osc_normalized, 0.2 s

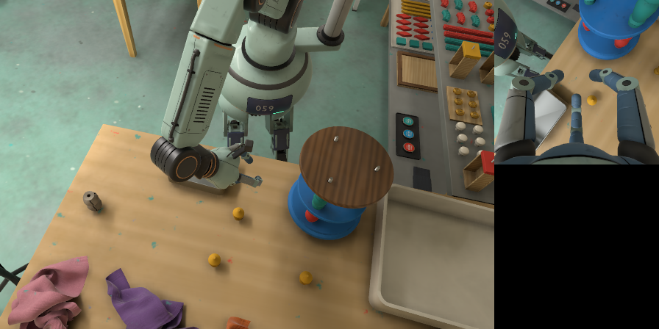R 378 -119 171, -23 64 -73, 90 -15 -42, 46, tips 0 -31 146, 27 15 147, -27 15 147. Base. Camera 828 -226 962, -51 12 -85, 13 99 6

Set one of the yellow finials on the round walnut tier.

[0.049, -0.032, -0.080, -0.140, -0.206, 0.332, 0.35, 0.000, 0.000, 0.000, 0.000, 0.000, 0.000, 0.000, 0.000, 0.000, 0.000, 0.000, 0.000]
